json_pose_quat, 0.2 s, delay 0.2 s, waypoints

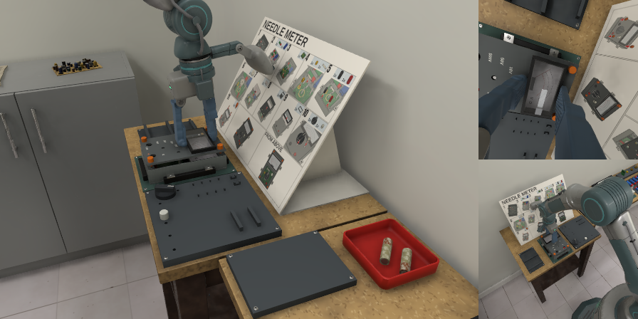R 639 -84 51, 10 -2 -99, 97 -23 10, 53. Base. Camera 282 -766 431, 46 73 -50, 84 -55 -3
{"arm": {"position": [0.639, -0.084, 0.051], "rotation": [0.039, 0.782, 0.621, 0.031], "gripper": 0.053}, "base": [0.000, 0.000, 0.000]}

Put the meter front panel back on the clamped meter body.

{"arm": {"position": [0.639, -0.084, 0.049], "rotation": [0.043, 0.782, 0.621, 0.031], "gripper": 0.050}, "base": [0.000, 0.000, 0.001]}
